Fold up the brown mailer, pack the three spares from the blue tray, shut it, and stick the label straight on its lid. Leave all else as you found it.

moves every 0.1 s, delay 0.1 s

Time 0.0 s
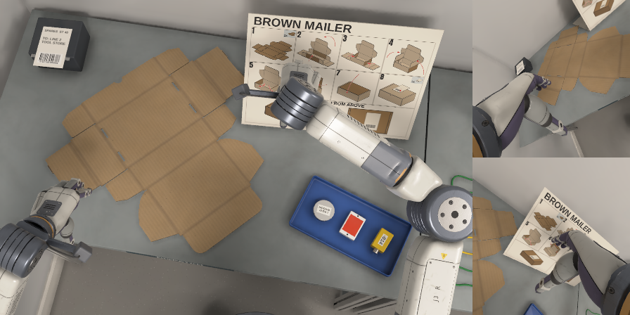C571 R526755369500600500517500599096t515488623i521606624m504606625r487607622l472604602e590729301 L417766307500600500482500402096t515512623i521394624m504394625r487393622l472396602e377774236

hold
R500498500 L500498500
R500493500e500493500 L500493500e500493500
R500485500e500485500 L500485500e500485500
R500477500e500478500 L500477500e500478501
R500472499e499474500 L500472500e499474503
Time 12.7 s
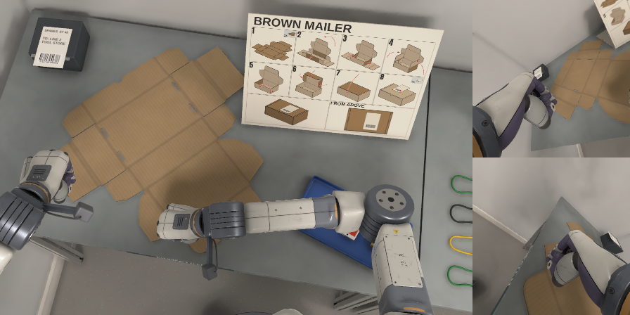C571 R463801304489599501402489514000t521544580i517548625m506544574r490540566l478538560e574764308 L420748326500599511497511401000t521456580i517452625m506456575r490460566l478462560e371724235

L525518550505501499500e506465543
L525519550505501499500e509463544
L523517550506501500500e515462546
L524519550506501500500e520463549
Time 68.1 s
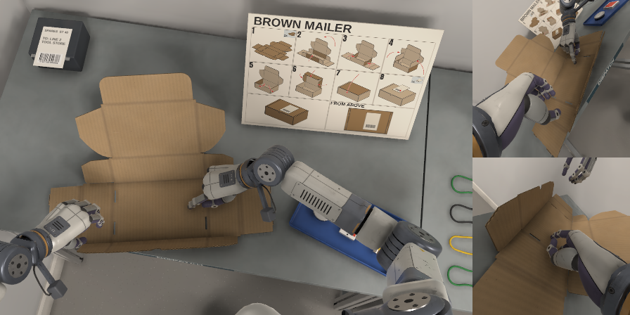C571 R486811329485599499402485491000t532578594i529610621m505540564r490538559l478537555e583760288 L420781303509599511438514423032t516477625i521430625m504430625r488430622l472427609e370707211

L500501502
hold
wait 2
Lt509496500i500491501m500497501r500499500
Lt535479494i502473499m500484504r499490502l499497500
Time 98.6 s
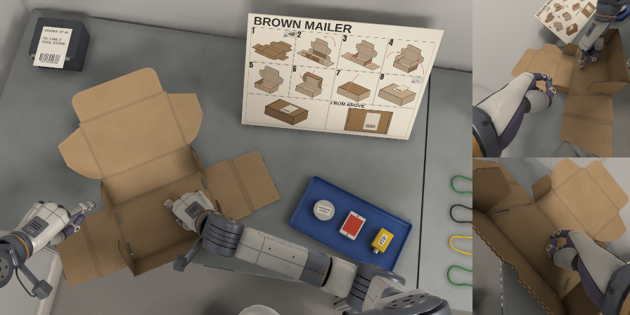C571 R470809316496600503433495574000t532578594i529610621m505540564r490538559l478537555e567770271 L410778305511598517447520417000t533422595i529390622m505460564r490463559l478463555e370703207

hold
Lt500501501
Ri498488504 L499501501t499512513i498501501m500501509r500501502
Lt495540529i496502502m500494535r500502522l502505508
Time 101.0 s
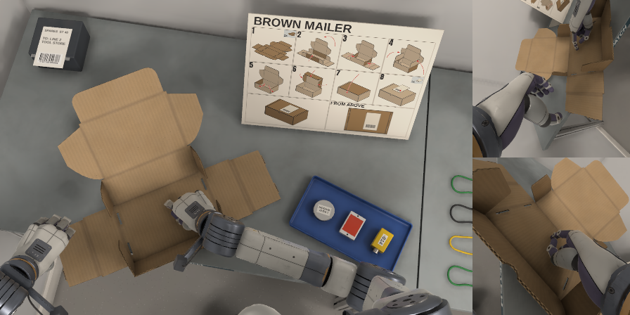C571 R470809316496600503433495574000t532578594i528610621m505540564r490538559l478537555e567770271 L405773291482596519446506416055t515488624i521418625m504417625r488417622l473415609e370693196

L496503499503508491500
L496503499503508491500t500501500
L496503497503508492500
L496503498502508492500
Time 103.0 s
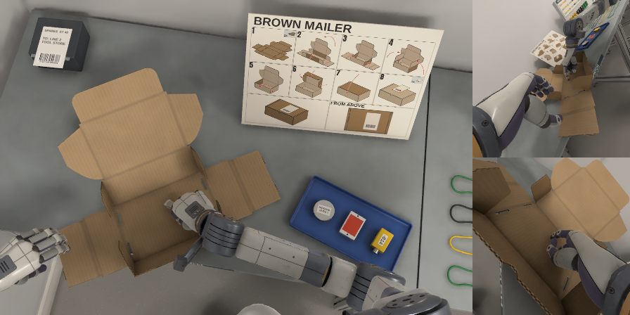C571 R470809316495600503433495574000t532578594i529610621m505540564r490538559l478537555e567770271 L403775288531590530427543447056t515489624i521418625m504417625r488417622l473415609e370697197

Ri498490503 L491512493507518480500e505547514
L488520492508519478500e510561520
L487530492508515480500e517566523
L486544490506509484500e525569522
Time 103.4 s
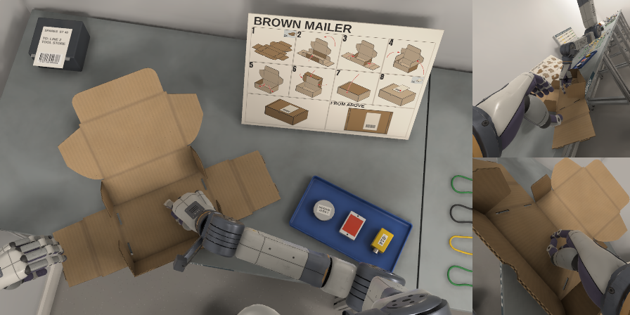C571 R470809316496600503433495574000t532578594i529610621m505540564r490538559l478537555e567770271 L399783283563572529434569471056t515489624i521418625m504417625r488417622l473415609e374718203

Ri499489504 L489544491504504489500e526558520
L495529495
L498511500
hold
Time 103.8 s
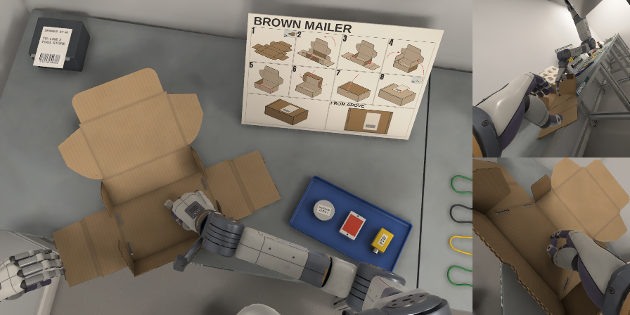C571 R470809316495600503433495574000t532578594i529610622m505540564r490538559l478537555e567770271 L398793281569567529439575474056t515489624i521418625m504417625r488417622l473415609e381733208

hold
L500512503500500500500
L501523503e513521510
L502531503e518528514
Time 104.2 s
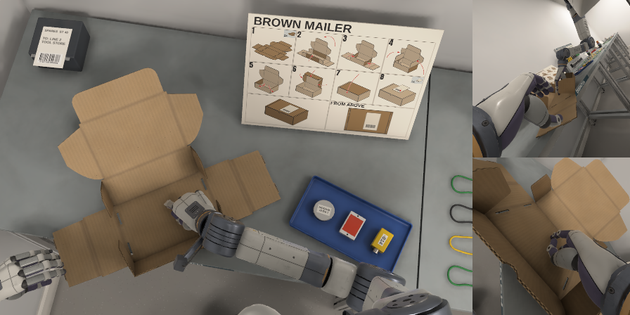C571 R470809316496600503433495574000t532578594i529610621m505540564r490538559l478537555e567770271 L398797281568567529438574474056t515489624i521418625m504417625r488417622l473415609e383737211

L503530503e518525514
L510522506
L518513509
L524506511
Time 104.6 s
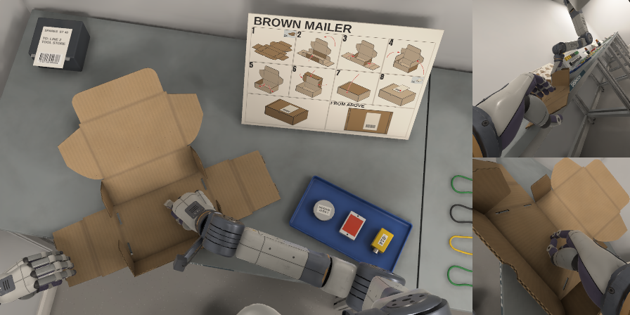C571 R470809316495600503433495574000t532578594i529610622m505540564r490538559l478537555e567770271 L403806283569567529438574474056t515489624i521418625m504417625r488417622l473415609e389744214

L525501512e508508492
Ri498489503 L519490511
L511478509
L504469507
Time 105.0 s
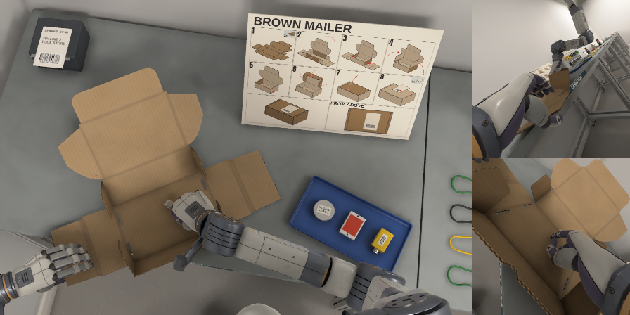C571 R470809316495600503433495574000t532578594i529610621m505540564r490538559l478537555e567770271 L410802287568567529438574474057t515489624i521418625m504417625r488417622l473415609e390745210

L504467506
L507466510e496493487
L512468515
L518471519499500501500
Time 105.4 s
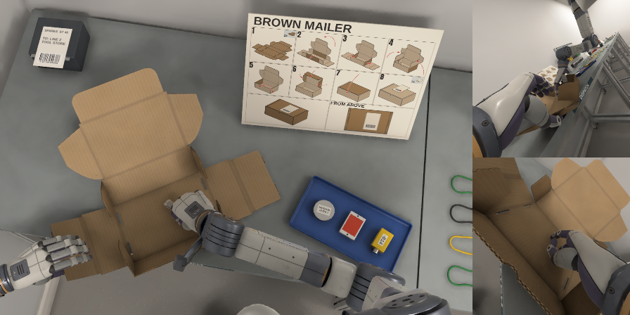C571 R470809316496600503433495574000t532578594i528610621m505540564r490538559l478537555e567770271 L414787291568567529438574474058t515491624i521418625m504417625r488417622l473415609e387741205

Ri499489503 L523475520499500502500
L527479521499500503500
L529484521499500503500t499498500
L530489521499500503500t499497500
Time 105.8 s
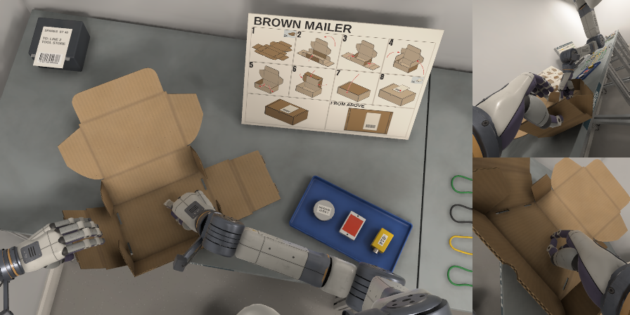C571 R470809316496600503433495574000t532578594i529610621m505540564r490538559l478537555e567770271 L425779298565571528435571473058t515491624i521418625m504417625r488417622l473415609e386740205

L530493518499500502500e500503509
Ri499489504 L526496515
L520499511
L517500510
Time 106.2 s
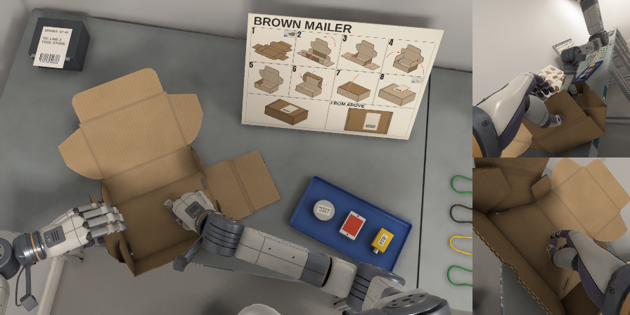C571 R470809316496600503433495574000t532578594i529610621m505540564r490538559l478537555e567771271 L434777303564572527434569472056t515489624i521418625m504417625r488417622l473415609e387741208

L515501508
L510501506
hold
hold
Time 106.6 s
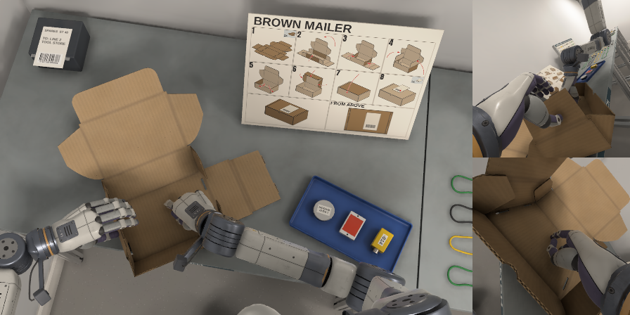C571 R470809316496600503433495574000t532578594i529610621m505540564r490538559l478537555e567770271 L438777305564572527434569472057t515489624i521418625m504417625r488417622l473415609e388743210

hold
Ri498489503 L483500495t501500500i500512500m500512500r500512500l500511500
L468500488
L459502481t500499500i500504500m500504500r500505500l500505500e490484485
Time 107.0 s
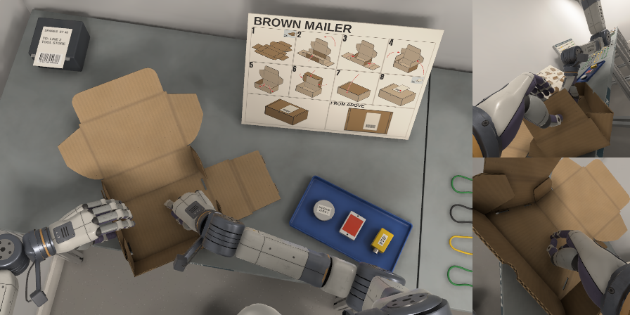C571 R470809316495600503433495574000t532578594i529610621m505540564r490538559l478537555e567770271 L431777301564572527434570472047t515489625i521428626m504428625r488427622l473425610e387741208

L459504477t500492499i500497499m500495499
L460504473499498501500t500491499
L464502472497495503500t500488499i500503500m500501500r500503500l500503500
L474492477493488507500t500491499m500504500e489468463
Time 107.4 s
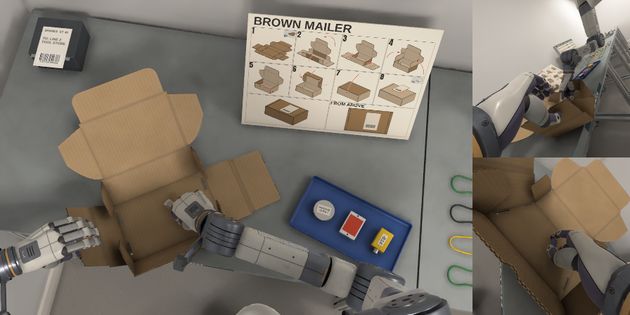C571 R470809316495600503433495574000t532578594i529610621m505540564r490538559l478537555e567770271 L415777290561574529433567467039t515479624i521426625m504424625r488427622l473425610e383734199

L485480485489481511500t501491499i500506500m500505500r500504500l500504499e486452459
L494475491489480513500t500499501m500504500
L497477495490482512500m500504500l500501500e488446474
Ri499489504 L499482496492484510500t500495500i500504500m500501500e495459479
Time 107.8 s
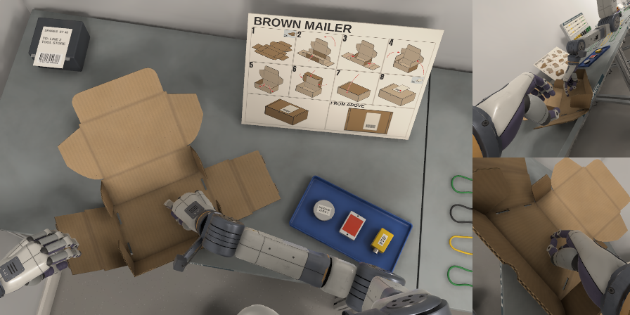C571 R470809316495600503433495574000t532578594i529610621m505540564r490538559l478537555e567770271 L412769286539587531436550442031t515476624i521431625m504429625r488430622l473428609e377714186

L499484497492484509500t500500501i500500501m500501500e501472478
L501484496490481509500t500493499i500503500m500502500e505479478
L502485497489479510500t499503500i500499500m500502500e505481480
L507492500491481507500e501482490
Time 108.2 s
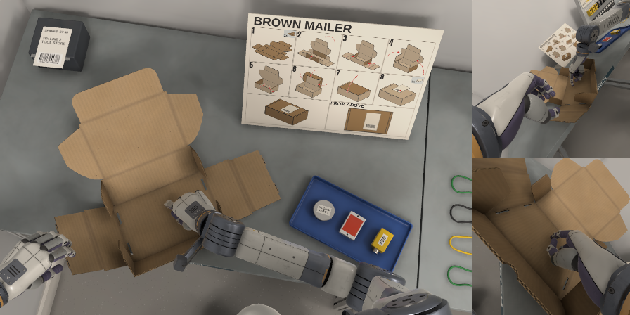C571 R470809316496600503433495574000t532578594i529610622m505540564r490538559l478537555e567770271 L412763284522594527446535424024t515471624i521433625m504431625r488430622l473428609e378704178

L512502503494486503500e496485503
L515510506496489500500e492487512
L516513506496490500500e491490515
L518514505496491499500e492496516
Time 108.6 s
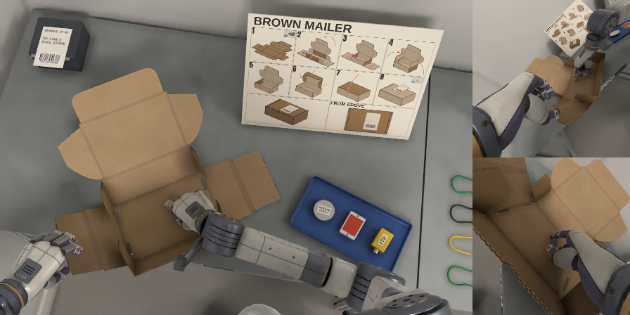C571 R470809316496600503433495574000t532578594i529610622m505540564r490538559l478537555e567770271 L419766285515596523460528413029t515475624i521431625m504431625r488430622l473428609e376698181

Ri499489503 L517512505496491499500
L515511506497491499500
L513511506497492499500
L512511505498493499500
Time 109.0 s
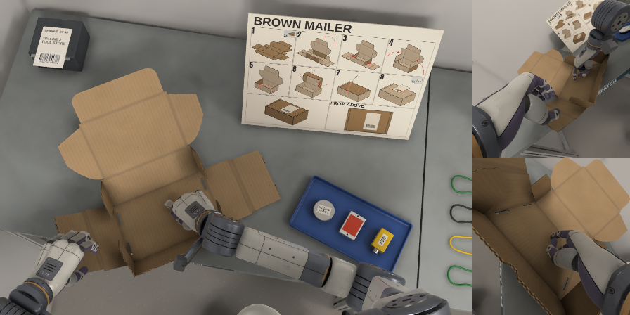C571 R470809316496600503433495574000t532578594i529610621m505540564r490538559l478537555e567770271 L425770287514597521469525408029t515475624i521431625m504431625r488430622l473428609e374700187

L512511505497493499500e506532500
Ri498489503 L514511505497493499500e511541497
L515511505497493499500e513542498
L521516506497490499500e523557498
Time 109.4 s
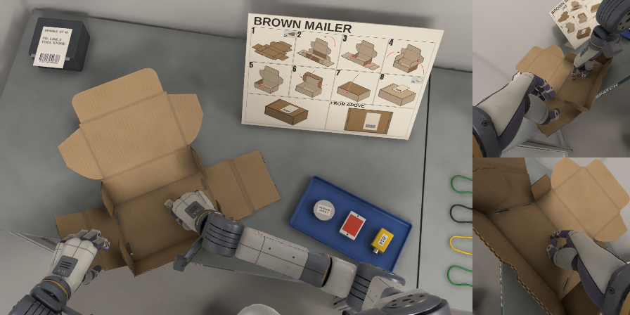C571 R470809316496600503433495574000t532578594i529610621m505540564r490538559l478537555e567770271 L430774288513597519478522405029t515475624i521431625m504431625r488430622l473428609e377714186

L530523509495485498500e539579500
L539527511493481498500
L545531512493479497500
L545530508497478497500
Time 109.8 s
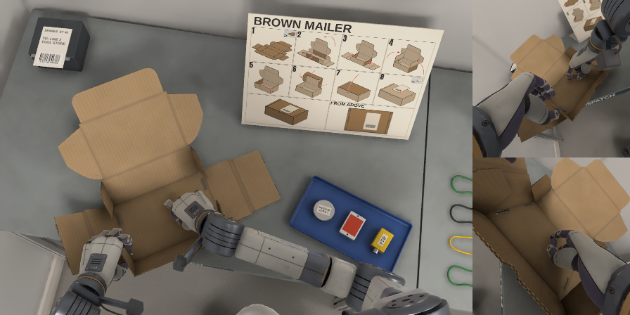C571 R470809316496600503433495574000t532578594i529610621m505540564r490538559l478537555e567770271 L444783291512598515502514401029t515475624i521431625m504431625r488430622l473428609e397747188

L536522496510479497500
L525512484522481498500
L516506477528484500500
L512504478527487501500
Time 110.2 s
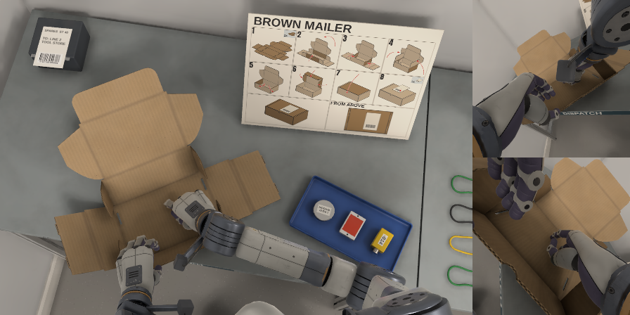C571 R470809316495600503433495574000t532578594i529610621m505540564r490538559l478537555e567770271 L456789288509592539529535411029t515475624i521431625m504431625r488430622l473428609e429756169

L508504485518492501500
Ri499489504
L499502500
Le497500499
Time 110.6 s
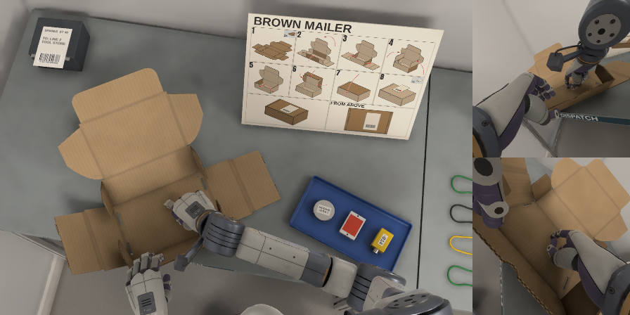C571 R470809316496600503433495574000t532578594i529610621m505540564r490538559l478537555e567770271 L458790284505584553534549420029t515475624i521431625m504431625r488430622l473428609e449751158

Ri498488504
hold
hold
hold
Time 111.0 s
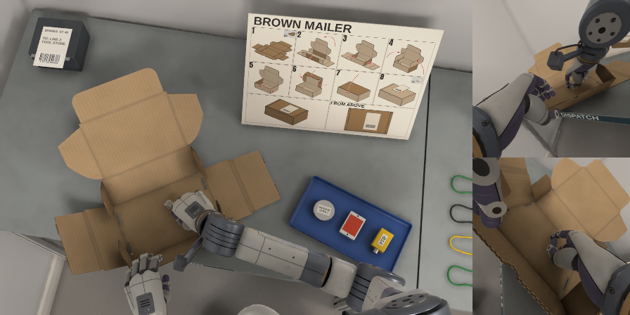C571 R470809316495600503433495574000t532578594i529610622m505540564r490538559l478537555e567770271 L458790284505584553534549420029t515475624i521431625m504431625r488430622l473428609e448751158

L496510508t500496500i500504500m500504500r500505500l500505500
L494520514i500505500r500506500
L492526518t500496500i500505500m500504500r500506500l500505500
L493525516t500497500i500505500m500504500r500506500l500505500
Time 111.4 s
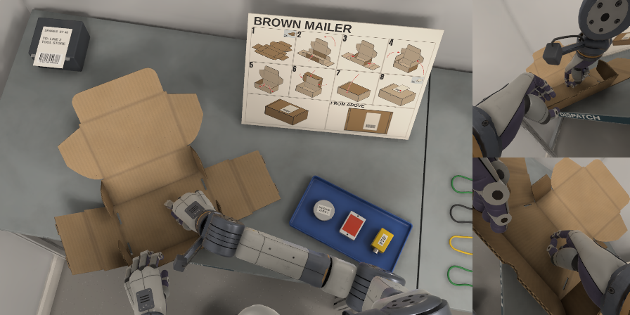C571 R470809316496600503433495574000t532578594i529610622m505540564r490538559l478537555e567770271 L456797289505584553534549420020t515471624i521436625m504435625r488436622l472433609e449755162

Ri499489503 L495516511t500497500i500505500m500504500r500506500l500506500
L497507505500500500500t500497500i500505500m500504500r500506500l500506500
Lt500496500i500505500m500504500r500506500l500506500
Lt500496500i500505500m500504500r500506500l500506500
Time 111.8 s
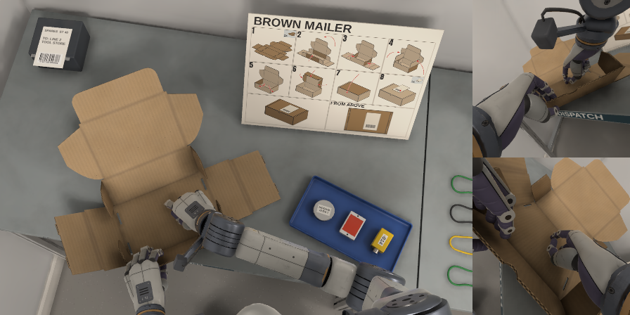C571 R470809316496600503433495574000t532578594i529610621m505540564r490538559l478537555e567770271 L455800290505584554534549420012t515468624i521442626m504440625r488443622l472440609e449757164

Lt500496500i500505500m500504500r500506499l500506500
Lt500496500i500506500m500504500l500505500
Lt500496500m500504500
Ri498489503 Lt500496500m500504500r499500500
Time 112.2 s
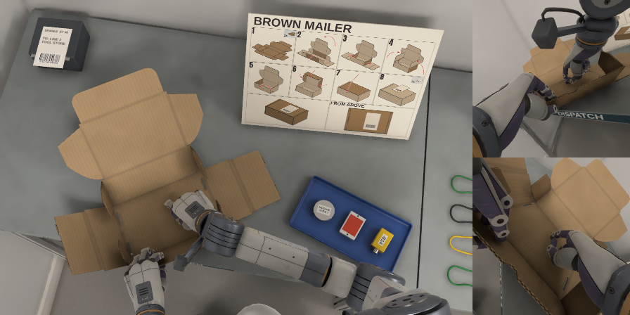C571 R470809316495600503433495574000t532578594i529610621m505540564r490538559l478537555e567770271 L455800290505584554534549420002t515464625i521448626m504446625r488447622l472447610e449757164

Lt500501500m500504500
L499500502499500499500t501487496i500509497m500502499r500502499l500504500
L497498506492500496500t503474489i499516493m500504497r501504498
R503510500 L495496511483500493500t505464481i498520490m500507495r501505498
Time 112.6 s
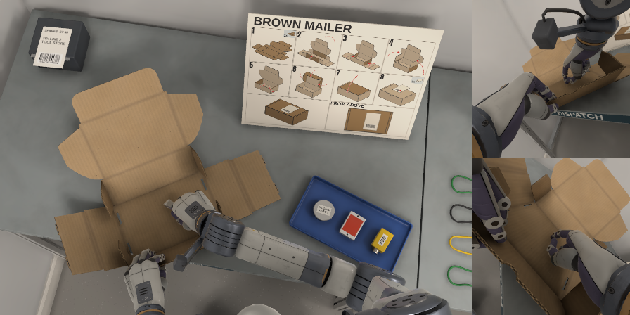C571 R470809316496600503433495574000t532578594i529611621m505540564r490538559l478537555e567770271 L455799291508587548536543417000t515462624i523450626m504448624r487448621l472450610e445758166

R503504500i498488504 L494495513478500491500l502503499
R505495502496498496500 L495496513476500490500i496520490e449510547
R515481511492491504500 L495498512476500490500e462510549
R525467522489483513500 L495498512476500490500m501506497
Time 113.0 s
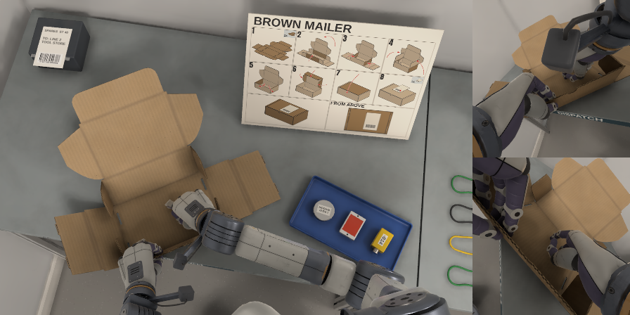C571 R473805318493600497428497569000t532578594i527600625m505540564r490538559l478537555e570769274 L453798295520596519539510408000t515461624i521449626m504449624r487449621l473451609e424762183

R530459529488478518500i501504499 L496499512477500490500t505466482i498522489
R530458530488477520500i501509497e545472534 L496499512478500491500
R523466529488478520500i501509497e525482519 L497500508485500493500
R515474529488477521500e507489515
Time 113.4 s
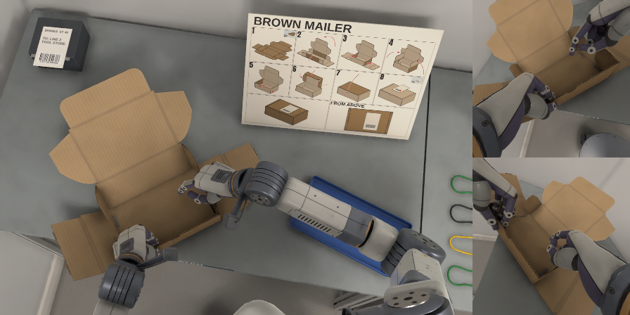C571 R482792327474594479414487549000t532578594i528607622m505540564r490538559l478537555e587760286 L452797298530595496539484409000t515461624i521449626m504449624r487449621l473452609e419765200

R508483528488477522500i501503499e491492520
R505489529488477522500e477493525
R502493529488477522500
R501494528489478521500
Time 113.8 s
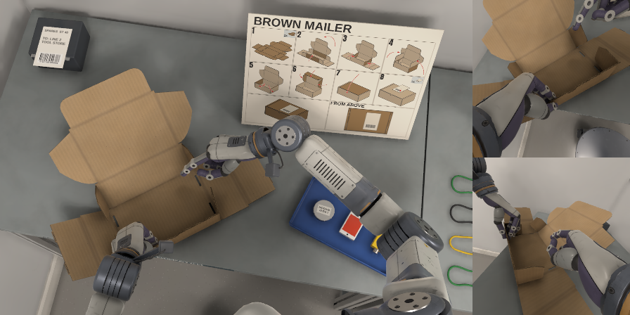C571 R484786337459579454409466524000t532578594i529610621m505540564r490538559l478537555e579757295 L452797298531595495538483409000t515461624i521449626m504449624r487449621l473452609e419765201

R500496521492483517500
R500498511496491510500
hold
hold
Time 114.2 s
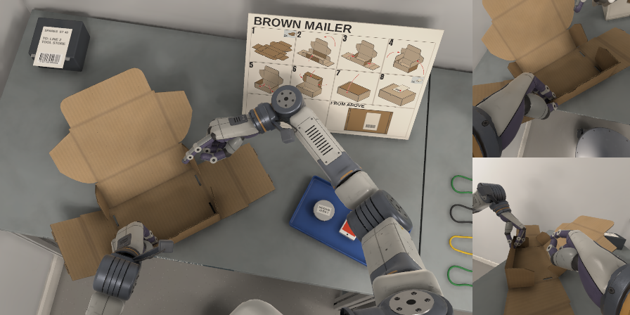C571 R484784342455568442413453513000t532578594i529610621m505540564r490538559l478537555e568754302 L452798298531595495538483409000t515461624i521449626m504449624r487449621l473452609e419765201

R501500500500500499500
R500501500
hold
Li498523489m501505498
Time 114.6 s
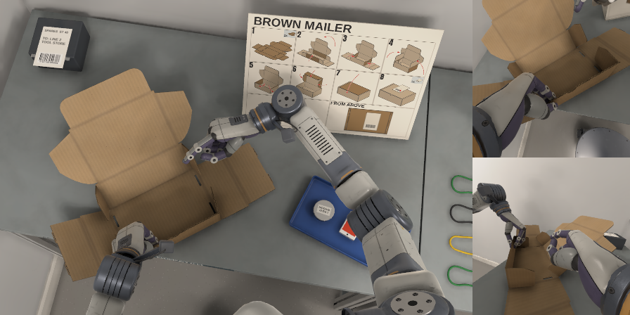C571 R484785342456568442412454513000t532578594i529610621m505540564r490538559l478537555e568754302 L452798298531595495538483409000t515461624i521449626m504449624r487449621l473452609e419765201

R501500499 L500500499
R501500498 L501499498
hold
hold
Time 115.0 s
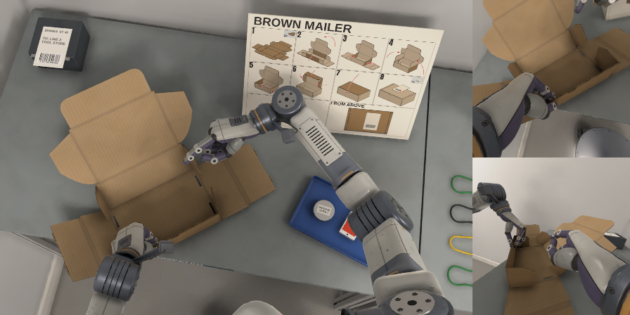C571 R484784342456568442412454513000t532578594i529610621m505540564r490538559l478537555e569754302 L452797297531595495539483409000t515461624i521449626m505449624r487449621l473452609e419765200

hold
Rt501500500i500501500
Rt508504499i500509496m500498512r500498503
Rt517511495i499516491m500513545r500500528l500498511
Rt520517489i498526481m499564560r496534559l494512539
Rt515520482i497521484m499610524r493592545l485555546
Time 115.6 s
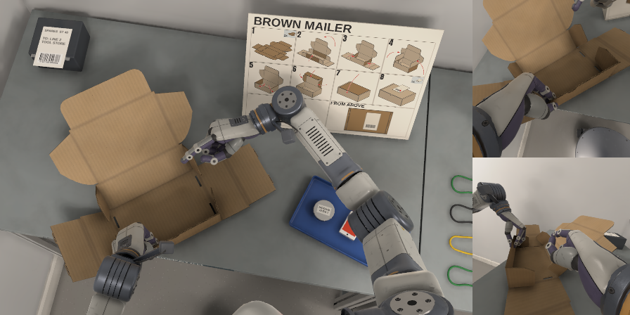C571 R484785342456568442412454513000t549588591i528628611m505556613r490539593l479536571e569754302 L452797297531595495539483409000t515461624i521449626m505449624r487449621l473452609e419765200

Rt506516483i498512490m499596490r493601510l480583518
Rt502509489i500507493r497565484l487569490
Rt498504496m500513489l497529486
Ri500503496m500504496r500510491l501510491
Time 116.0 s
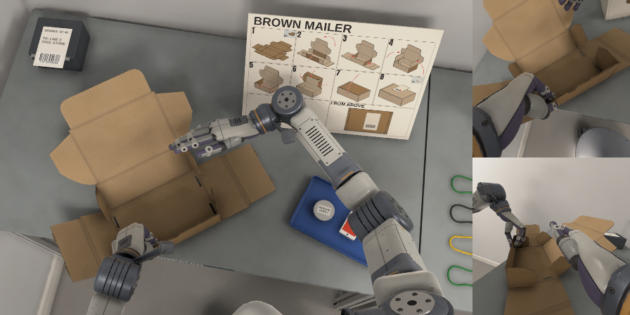C571 R484784342456568442412454513028t557604574i527643598m504651604r483638605l459618590e569754302 L452797297531595495539483409000t515461624i521449626m505449624r487449621l473452609e419765200

R497508500500499500500r499507493
R488526500500495500500t501499500
R481539499499493500500 Lt504466482i497523488m499504498l501501499
R484536495499494500500t500500501
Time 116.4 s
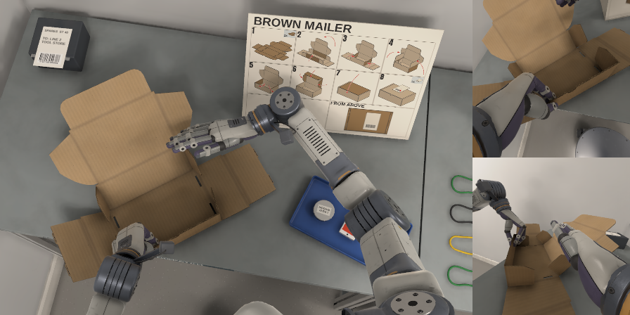C571 R482791342458568440412453509029t556604574i527643597m504653602r482644598l461622586e560752305 L452797297530595495539483409000t515461624i521449626m505449624r487450621l473452609e419765200

R494525493
R503516491501499499500
R506512489503500501500
R507509487508500504500
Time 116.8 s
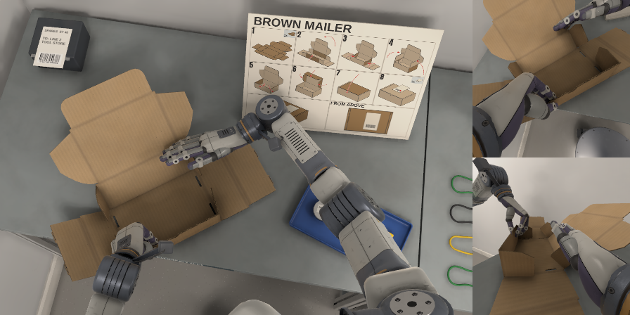C571 R479800339460568438412454506029t556604575i526644597m504653602r482645598l461622586e556753304 L452797297531595495539483409000t515461624i522449626m504449624r487450621l474452608e419765200

R507509486513500507500
R507510485516500508500
R507512485516500508500l500499501
R507513486516500508500
